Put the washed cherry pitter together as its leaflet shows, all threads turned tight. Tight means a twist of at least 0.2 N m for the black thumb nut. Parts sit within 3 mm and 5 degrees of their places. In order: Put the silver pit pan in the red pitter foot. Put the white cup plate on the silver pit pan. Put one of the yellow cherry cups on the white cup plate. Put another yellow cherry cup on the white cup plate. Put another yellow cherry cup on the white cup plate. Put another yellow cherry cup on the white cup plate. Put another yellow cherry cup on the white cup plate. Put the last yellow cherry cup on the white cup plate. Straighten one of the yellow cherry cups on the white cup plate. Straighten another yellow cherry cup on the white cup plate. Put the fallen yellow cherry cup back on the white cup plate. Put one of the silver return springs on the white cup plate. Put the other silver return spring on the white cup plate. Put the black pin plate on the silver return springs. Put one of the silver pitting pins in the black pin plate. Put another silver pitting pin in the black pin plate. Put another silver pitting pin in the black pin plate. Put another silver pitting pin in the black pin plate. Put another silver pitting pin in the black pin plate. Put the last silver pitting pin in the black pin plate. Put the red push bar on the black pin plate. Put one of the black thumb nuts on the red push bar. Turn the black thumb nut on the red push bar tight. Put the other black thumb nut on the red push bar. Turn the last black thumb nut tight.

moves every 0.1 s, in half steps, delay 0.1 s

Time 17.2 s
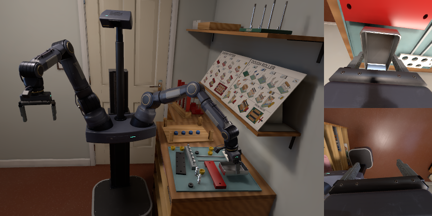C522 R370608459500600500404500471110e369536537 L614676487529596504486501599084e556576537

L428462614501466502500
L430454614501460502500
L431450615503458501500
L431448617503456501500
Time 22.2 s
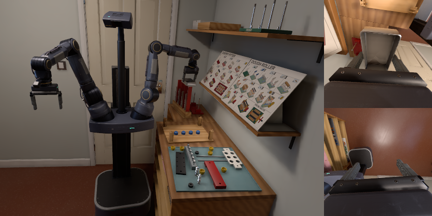C522 R361608494500600500403500475110e363536571 L565600660494596528402500479084e493534625

B494501499
B494501499
L500498500 B493501498
B492501498
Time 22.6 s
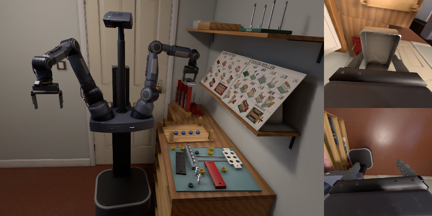C522 R361608497500600500403500476110e363536574 L565600662494596528402500480084e493534627

B491501499
B490501499
B490502498
B490502498
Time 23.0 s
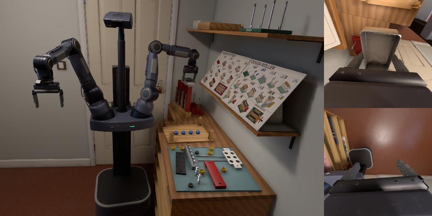C522 R360608501500600500403500476110e362536578 L565600666494596528402500480084e493534631

B490502498
B490501498
B489501498
B489501498
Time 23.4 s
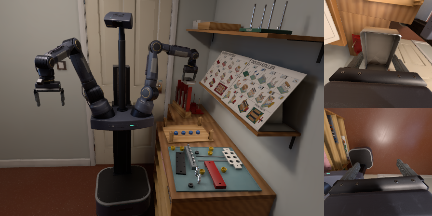C522 R359608506500600500403500477110e362536582 L565600669495596528402500481084e493534634

B489502498
B489502498
B489502498
B490502498
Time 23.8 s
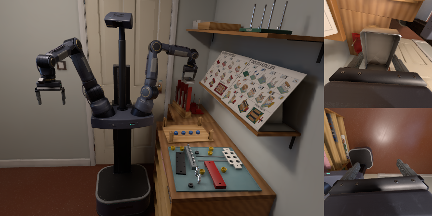C522 R358608511500600500403500477110e361536587 L565600673495596528402500481084e492534638

B490502498
B490501498
B491501498
B491501498
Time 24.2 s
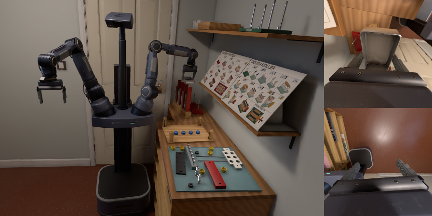C522 R357608515500600500402500478110e361536592 L565600677495596528402500482084e492534642

B492501498
B492501499
B494501499
B494501499
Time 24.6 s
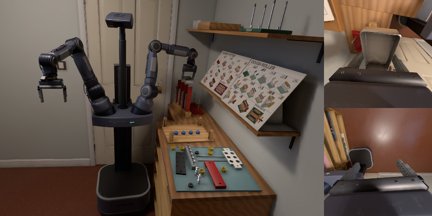C522 R356608519500600500402500478110e360536596 L564600679495596528402500482084e492534645

B495501499
B496501499
B497500499
hold
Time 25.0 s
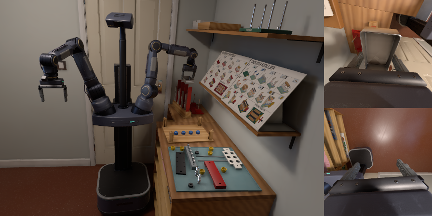C522 R355608522500600500402500479110e360536599 L565600681495596528402500483084e492534648

B499500500
hold
hold
hold
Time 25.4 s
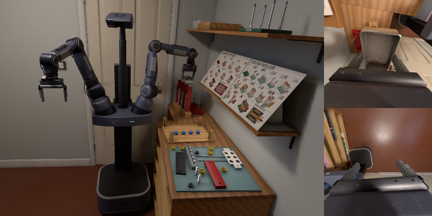C522 R355608522500600500402500479110e360536599 L564600681495596528402500483084e492534648

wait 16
B496500500
B485500499
B469501497
B456501496
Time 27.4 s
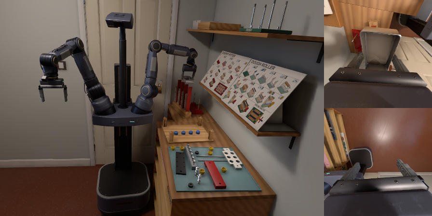C522 R355608525500600500402500479110e359536605 L564600683495596529401500483084e491534654

B452501495
B457500496
B471500497
B487501499
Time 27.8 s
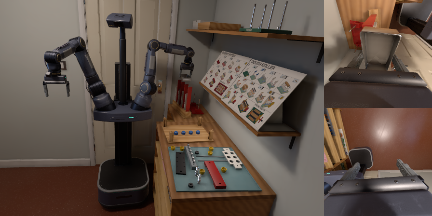C522 R349608546500600499402500480110e355536623 L561600703496596528401500484084e487534670

B488504498
B475508495
B461512493
B455514492
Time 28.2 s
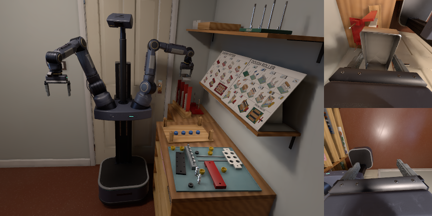C522 R349609552500600501402500481110e355536634 L562599706496596529401500485084e488534679

B460513493
B475508496
hold
hold
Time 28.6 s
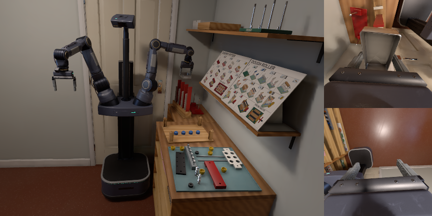C522 R349607572500600499402500483110e357536647 L565600723496596528401500487084e490534691

hold
hold
hold
hold
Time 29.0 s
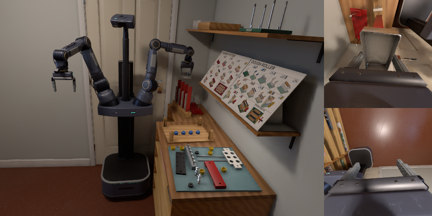C522 R349608570500600500402500483110e357536646 L564600720496596528401500487084e490534690

hold
hold
L515504508
L535510516
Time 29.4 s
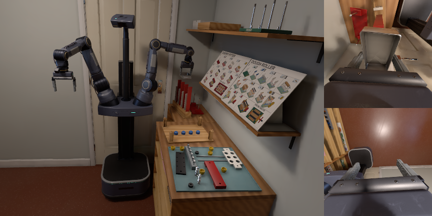C522 R349608570500600500402500483110e357536647 L564600721496596528401500487084e491534690

L561520524
L580528531
L589538534500502500500
L593550533502504499500e660562397
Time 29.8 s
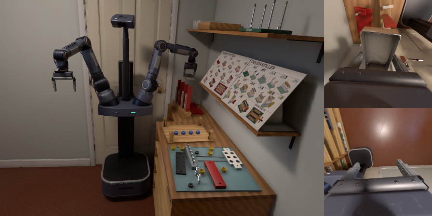C522 R349608570500600500402500483110e357536647 L578605726496596527401499487084e515538673

L587570534e637576444
L570596534e610574483
L554612529499502498500e585570497
L541618522e570564502
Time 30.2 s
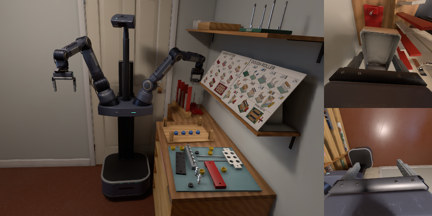C522 R349608570500600500402500483110e357536646 L594622732496596528401499488084e540553666

L531612517
L518596511
L508578506
L503570503
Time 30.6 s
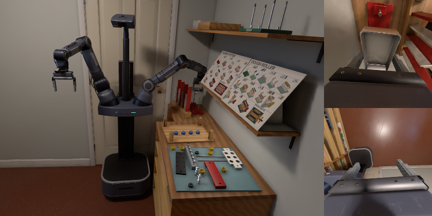C522 R349608570500600500402500483110e357536647 L601644735496596528401500489084e550564667

L501570502
L498572501
L498570501
L498570501e523538499
